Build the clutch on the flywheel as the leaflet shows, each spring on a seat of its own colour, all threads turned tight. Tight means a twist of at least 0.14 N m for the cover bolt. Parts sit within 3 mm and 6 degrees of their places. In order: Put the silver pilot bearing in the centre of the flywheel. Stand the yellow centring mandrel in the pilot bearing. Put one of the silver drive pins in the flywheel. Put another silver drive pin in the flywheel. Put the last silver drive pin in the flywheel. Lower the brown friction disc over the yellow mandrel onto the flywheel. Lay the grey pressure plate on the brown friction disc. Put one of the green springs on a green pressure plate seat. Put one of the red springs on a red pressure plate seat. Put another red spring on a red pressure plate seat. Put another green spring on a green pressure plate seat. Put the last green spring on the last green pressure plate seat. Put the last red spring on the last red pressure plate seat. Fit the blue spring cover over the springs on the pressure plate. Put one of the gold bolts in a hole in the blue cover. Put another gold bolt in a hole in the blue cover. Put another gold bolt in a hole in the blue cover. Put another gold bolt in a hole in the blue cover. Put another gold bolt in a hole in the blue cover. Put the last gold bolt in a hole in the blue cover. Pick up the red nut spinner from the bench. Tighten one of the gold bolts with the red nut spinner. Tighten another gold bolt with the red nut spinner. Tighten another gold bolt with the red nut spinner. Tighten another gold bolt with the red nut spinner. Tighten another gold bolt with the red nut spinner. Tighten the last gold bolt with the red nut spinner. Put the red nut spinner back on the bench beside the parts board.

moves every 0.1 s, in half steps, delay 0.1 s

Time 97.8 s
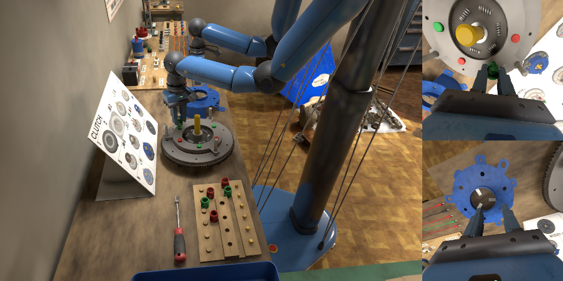C538 R486644541500600500496500400042e564599530 L470652473500600500416500445025e543588440

L500508500
L500510500
L500510500
L500508500
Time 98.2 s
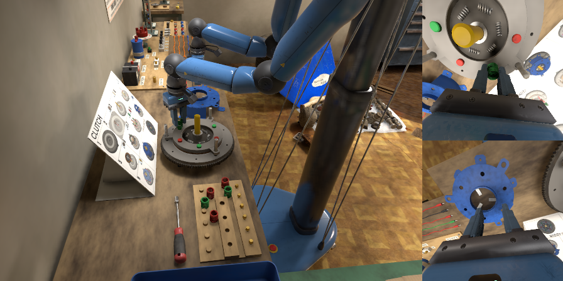C538 R486644541500600500496500400042e564599530 L470654473500600500416500445025e543588440

L500508500
L500508500
hold
hold
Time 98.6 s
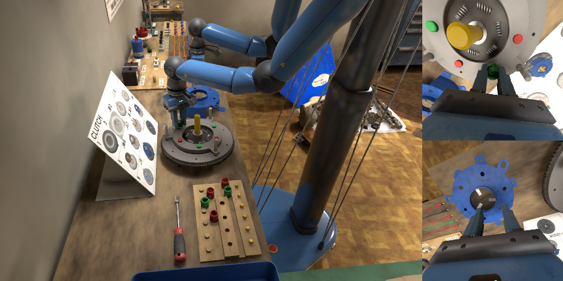C538 R486644541500600500496500400042e564599530 L470656473500600500416500445025e542588440

L500500500500500500510
L500498500500500500509
hold
hold
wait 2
